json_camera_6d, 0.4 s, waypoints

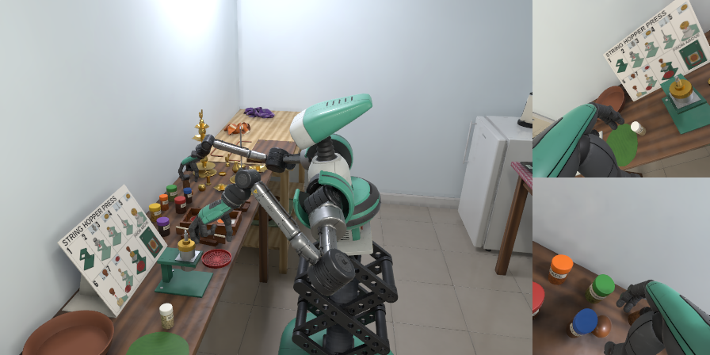R -370 5 2109, 0 91 41, -93 -15 33, 53, tips 15 13 124, 24 81 125, 6 81 125, -10 40 66, -21 39 60. L -155 175 1270, -1 91 41, 100 0 2, 77, tips 15 -1 124, 24 -93 126, 6 -93 126, -10 -41 66, -21 -40 59. Base. Camera 1748, 0 -91 -41
{"right": {"position": [-0.370, 0.005, 2.109], "rotation": [-0.367, 0.378, -0.850, -0.930, -0.150, 0.335], "gripper": 0.053, "thumb": [0.015, 0.013, 0.124], "index": [0.024, 0.081, 0.125], "middle": [0.006, 0.081, 0.125], "ring": [-0.010, 0.040, 0.066], "little": [-0.021, 0.039, 0.060]}, "left": {"position": [-0.155, 0.175, 1.270], "rotation": [-0.024, -0.410, 0.912, 1.000, -0.004, 0.025], "gripper": 0.077, "thumb": [0.015, -0.001, 0.124], "index": [0.024, -0.093, 0.126], "middle": [0.006, -0.093, 0.126], "ring": [-0.010, -0.041, 0.066], "little": [-0.021, -0.040, 0.059]}, "base": [0.000, 0.000, 0.000]}

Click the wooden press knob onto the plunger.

{"right": {"position": [-0.383, 0.030, 2.127], "rotation": [-0.387, 0.375, -0.842, -0.922, -0.164, 0.351], "gripper": 0.055, "thumb": [0.015, 0.012, 0.124], "index": [0.024, 0.081, 0.126], "middle": [0.006, 0.082, 0.125], "ring": [-0.010, 0.040, 0.066], "little": [-0.021, 0.039, 0.060]}, "left": {"position": [-0.155, 0.175, 1.270], "rotation": [-0.024, -0.410, 0.912, 1.000, -0.004, 0.024], "gripper": 0.077, "thumb": [0.015, -0.001, 0.124], "index": [0.024, -0.093, 0.125], "middle": [0.006, -0.093, 0.126], "ring": [-0.010, -0.041, 0.066], "little": [-0.022, -0.039, 0.059]}, "base": [0.000, 0.000, 0.000]}
